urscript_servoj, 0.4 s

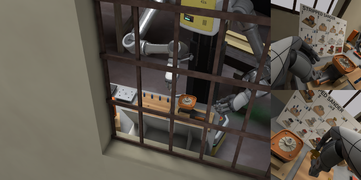R joints 54 16 -67 114 20 -96 72, 549 101 169, 2 0 -100, 95 31 2, 16, tips 16 28 122, 18 72 124, 7 49 68, -11 47 60. L joints -8 31 19 122 77 -69 29, 495 344 147, 7 -82 -57, -100 -8 0, 27, tips 15 -29 134, 24 -72 136, 6 -72 135, -11 -73 131. Torso joints 812. Base. Camera 1701 728 1358, -59 -45 -67, -58 81 -4
servoj([0.9340, 0.2861, -1.1652, 1.9827, 0.3557, -1.6699, 1.2492]) # right
rq_move(215) # right
set_thumb([0.016, 0.028, 0.122]) # right
set_index([0.018, 0.072, 0.124]) # right
set_middle([0.007, 0.049, 0.068]) # right
set_ring([-0.011, 0.047, 0.060]) # right
servoj([-0.1317, 0.5383, 0.3262, 2.1349, 1.3379, -1.2126, 0.4976]) # left
rq_move(190) # left
set_thumb([0.015, -0.029, 0.134]) # left
set_index([0.024, -0.072, 0.136]) # left
set_middle([0.006, -0.072, 0.135]) # left
set_ring([-0.011, -0.073, 0.131]) # left
set_torso([0.812])
set_base([0.000, 0.000, 0.0000])

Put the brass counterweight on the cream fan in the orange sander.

servoj([1.0024, 0.1217, -1.2072, 1.8047, 0.3470, -1.6252, 1.2650]) # right
rq_move(253) # right
set_thumb([0.016, 0.035, 0.120]) # right
set_index([0.019, 0.065, 0.121]) # right
set_ring([-0.011, 0.046, 0.060]) # right
servoj([-0.1317, 0.5377, 0.3254, 2.1377, 1.3361, -1.2124, 0.4999]) # left
rq_move(189) # left
set_index([0.024, -0.073, 0.135]) # left
set_base([0.000, 0.000, -0.0003])
